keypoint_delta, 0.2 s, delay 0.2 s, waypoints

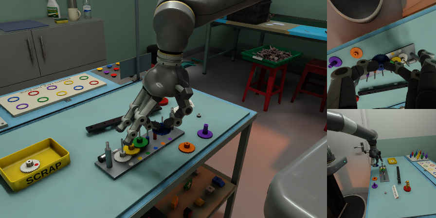R 4 374 573, -8 100 -4, -91 -9 -40, 9, tips 0 -18 157, 30 100 174, 0 14 160, -30 102 174. Base. Camera 493, 1 49 87, 100 -3 0

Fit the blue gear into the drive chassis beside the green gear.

R470490533493499496507501532t500505498i500498500m500493496r500506496 B500500500
